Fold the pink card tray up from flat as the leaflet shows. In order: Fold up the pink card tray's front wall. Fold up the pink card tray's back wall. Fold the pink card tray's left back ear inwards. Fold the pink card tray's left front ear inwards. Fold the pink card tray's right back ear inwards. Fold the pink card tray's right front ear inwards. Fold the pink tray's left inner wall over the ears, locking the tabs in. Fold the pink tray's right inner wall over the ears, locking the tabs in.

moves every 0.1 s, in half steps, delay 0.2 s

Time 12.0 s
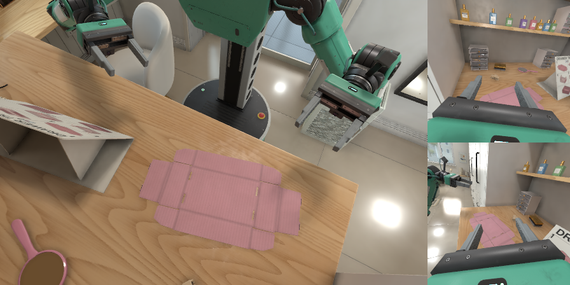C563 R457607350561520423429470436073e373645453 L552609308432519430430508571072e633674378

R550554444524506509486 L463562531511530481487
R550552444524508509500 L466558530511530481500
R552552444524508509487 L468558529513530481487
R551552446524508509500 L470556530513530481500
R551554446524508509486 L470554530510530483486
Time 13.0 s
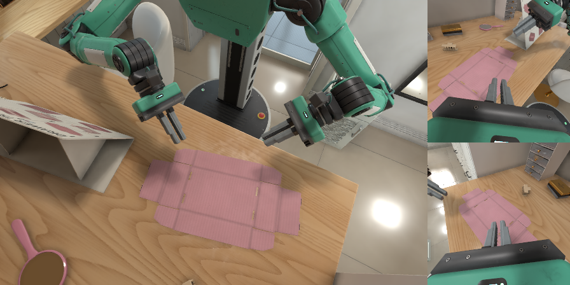C563 R485636318545562436425488435004e398641411 L534641323419556481480504598006e640665376

R554552451524508509500 L481544523510530483500
R555552452524508509500 L482542521510530483500
R554550451523506508500 L484542522511528481500
R549546458521506507500 L484538520511528481500
R540538465517506506500 L487534519510526483500
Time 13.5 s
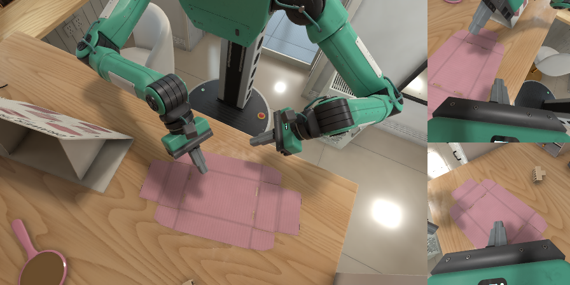C563 R499651304536578449421496439000e418636396 L529654328428569508507495600000e638659367

R523520483509504503500 L492520512508516490500
L498506506503506497500
R499496504500500500500
L499496504
hold
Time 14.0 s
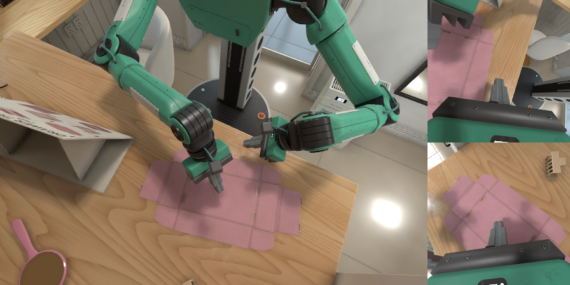C563 R508659296530586458419500441000e432633389 L527662331440576526523486596000e632658360

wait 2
R499496504
R498496506 L499496504
hold
L499498504
hold
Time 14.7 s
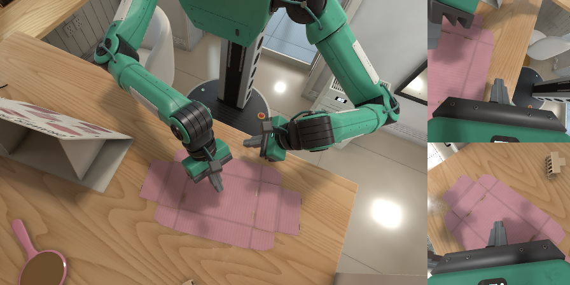C563 R508659296530586458419500441000e432633389 L526661331440576525523486596000e632658360

hold
R503530497 L500526500
R507562492 L499552497
R507574492 L499558497
R504558495 L498544499e495522515
R502546501 L497534501
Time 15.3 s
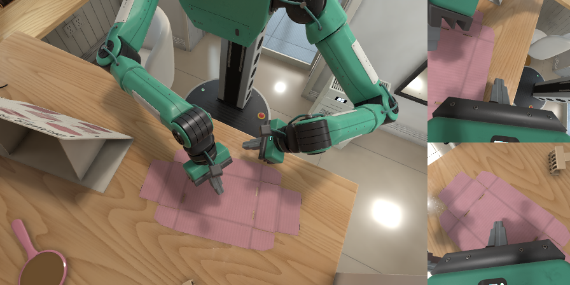C563 R509666296530586459419500441000e433636389 L526667331440576526523486596000e633660362

R499534502 L499526502
R499518504 L501514503
hold
hold
L498504499
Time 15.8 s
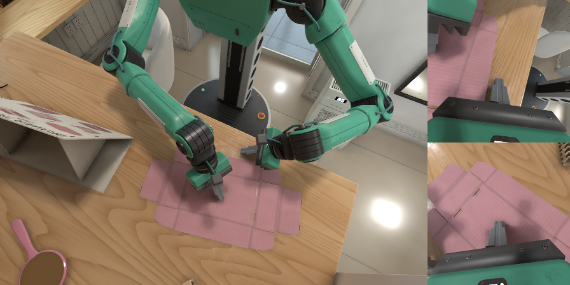C563 R509675295531585457419500441000e435640390 L526676331440576526523486596000e633664365

L498510499
hold
hold
L499508491
R499520502 L497504484
L495504477499500497500
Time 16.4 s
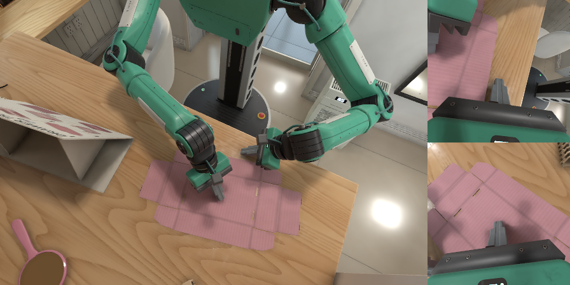C563 R509675295531585457419499441000e435640390 L526676331439575525523486596000e633664365

L494504476
L495504485
hold
hold
L498502495
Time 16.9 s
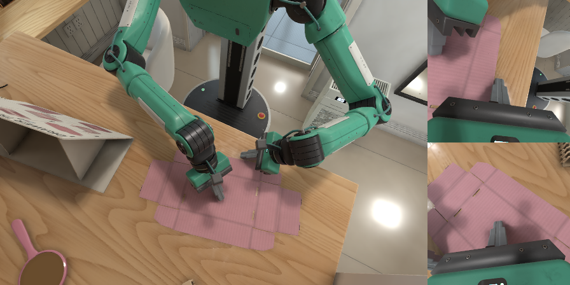C563 R509675295531585457419499441000e435640390 L526676328440576526524486596000e631664363

L496502494
hold
L497502497
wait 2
L498502495
L496502494
hold
L496502494
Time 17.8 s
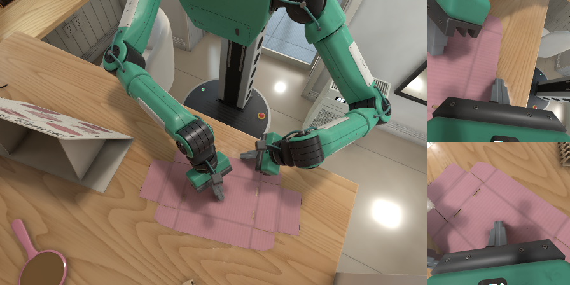C563 R509675295531585457419500441000e435640390 L526676327440576526524486596000e630664363

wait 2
L498494495
L496486494
L496476492
L496472492
L494468487
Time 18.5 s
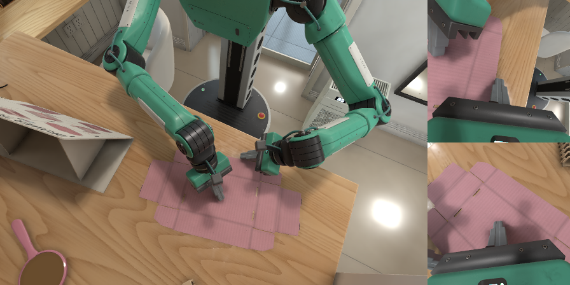C563 R509675294531585457419500441000e435640390 L526674327441576527524485596000e630664362

L493466483
L492462476
L491464471
L489470466
L488476462
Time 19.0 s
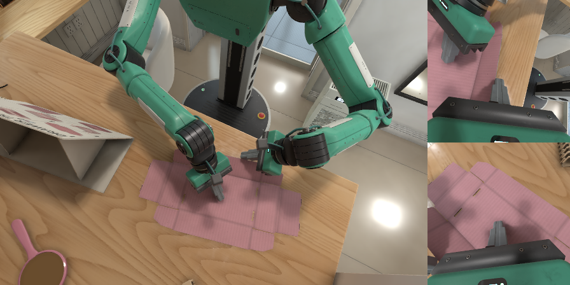C563 R509675294531585457419499441000e435640390 L525667324441576527524485596000e628661358

L488486457
L487494453
L486504455
L486510455
L488516457
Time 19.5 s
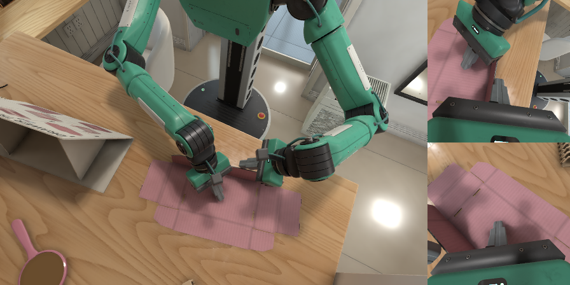C563 R509675294531585457419499441000e435640390 L522662314440576526524486596000e622660352

L491514465e476508491
L504492484e489502494
L515466493496498501500
L516460467486498503500
L507474432479500505500
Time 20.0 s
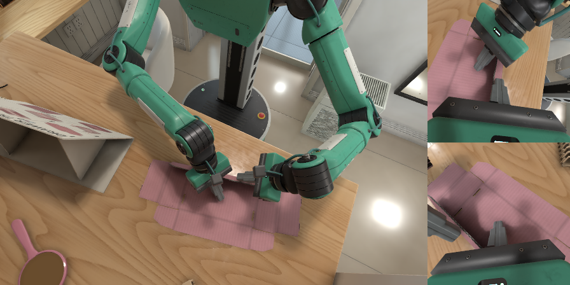C563 R509675294531585457419500441000e435640390 L521663306440576526524486596000e616660348

L489496413479500505500
L476514406479500505500
L468524410483500505500
L465530413488500504500
L463532414489500502500
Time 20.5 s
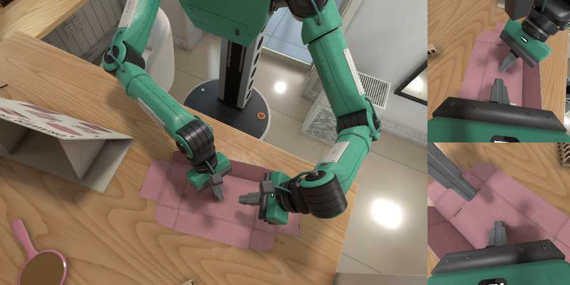C563 R509675294531585457419500441000e435640390 L520661287437576513524503597000e612657344

L463534414489498502500e431498473
L466536422489498500500
L472540437491498501500
L485538465
L494538492
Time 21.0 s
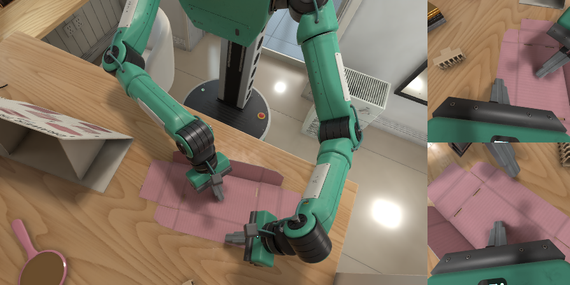C563 R509675294531585457419500441000e435640390 L511670265435576506524512596000e596656337

L501524509498500499500
L503510516
L503506520
L505508523
L502508518
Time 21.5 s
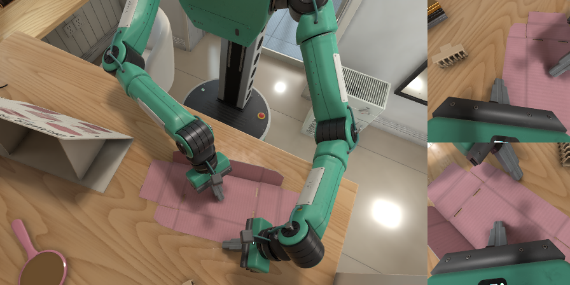C563 R509675294531585457419500441000e435640390 L510675263435575504523515596000e594657337

hold
hold
hold
L496500492
L492496480
L494502481
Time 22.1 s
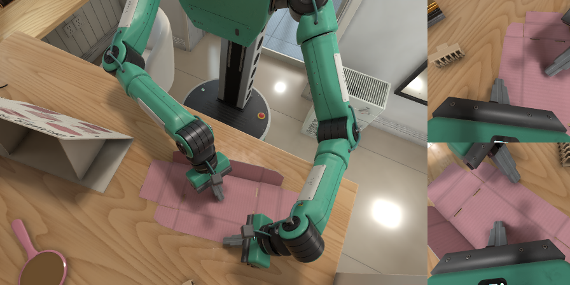C563 R509675294531585457419500441000e435640390 L510675265435575504523515596000e596658338

L498508495
L502510507
L503506516
L505506523
L504504525
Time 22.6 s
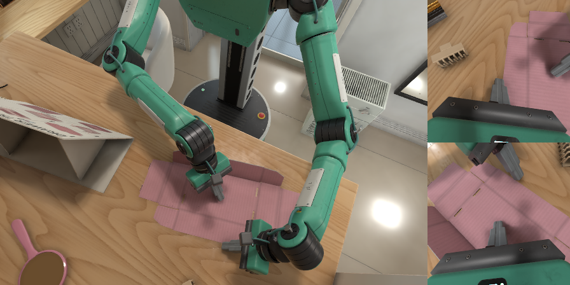C563 R509675294531585457419500441000e435640390 L510676263435576505523514596000e593657337

L501504522
hold
hold
hold
L496502492
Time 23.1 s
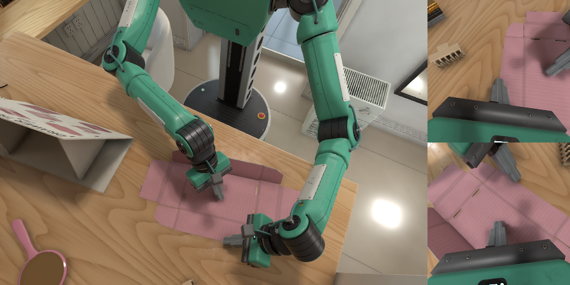C563 R509675295531585458419500441000e435640390 L511675265435576503523515596000e596658338

L494496481
L493504478
L496510492
L502510507
L503504516
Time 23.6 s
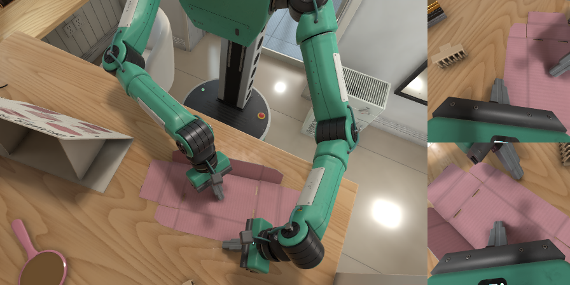C563 R509675295531585458419500441000e435640390 L510675263435576505524514596000e593657336

L505504521e507514511
L505504521
L503506520
hold
hold
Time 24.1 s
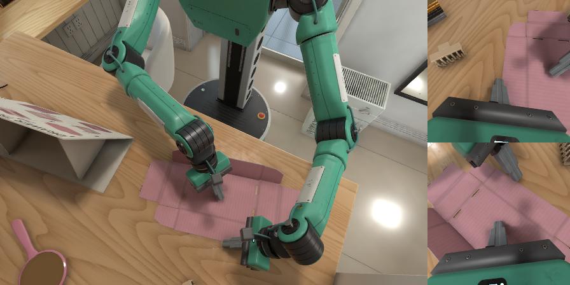C563 R509675295531585458419500441000e435640390 L510676264435576503523515596000e595659338

hold
L502496513
L501488515
R499520497 L501478515
L500474517
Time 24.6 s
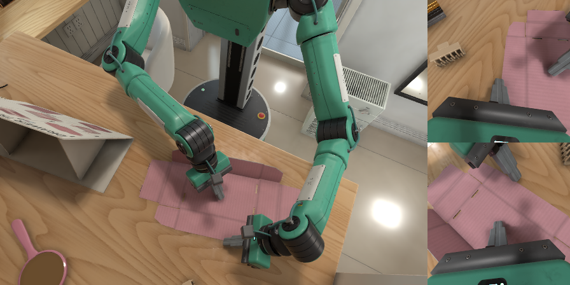C563 R509675295531586458419500441000e435640390 L511675265435576503522516596000e596659338

L500472519
L500470523
L501466528
L503466533
L506472538
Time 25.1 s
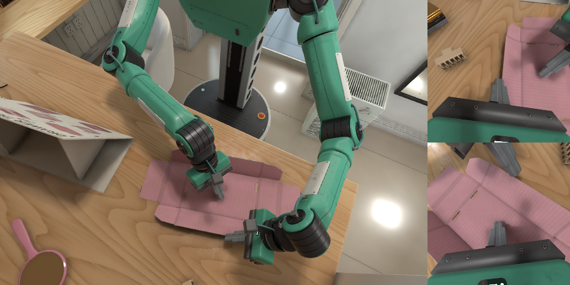C563 R509675295531586459419500441000e435640390 L512669267435576503523515596000e597657338

L506478543
L507488547
L508496550
L510504550
L508512548
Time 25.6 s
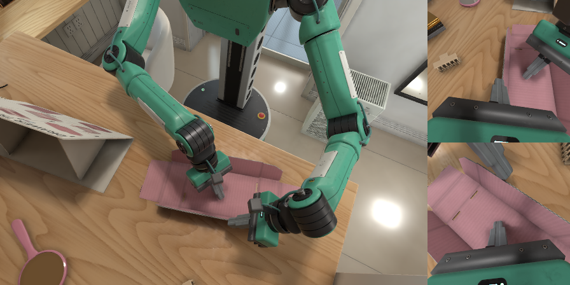C563 R509675295531585458419500441000e435640391 L513662276435576503523515596000e603657339

L510520544e524520523
L510518538
L510494514
L512466490503496499500
L522464469505486498500
